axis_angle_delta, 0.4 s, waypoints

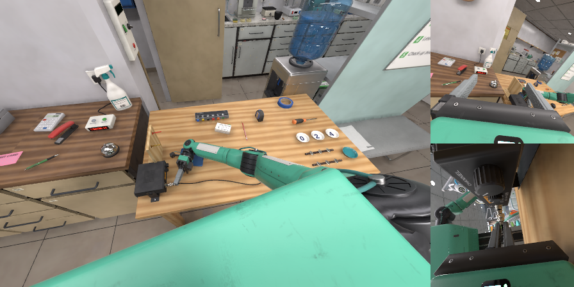R 442 56 863, -82 56 -4, 4 0 -100, 6. L 363 613 1223, 84 -54 -7, -52 -83 21, 110. Base. Head -20 53. Camera 123 -25 1530, 57 -21 -80, -34 -94 0

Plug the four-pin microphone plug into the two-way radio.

right position: 0.0 0.7 0.1; rotation: 0.13 0.04 -0.99 0.6; gripper: 0.0
left position: 0.0 0.1 -0.1
base: 0.0 0.0 0.0
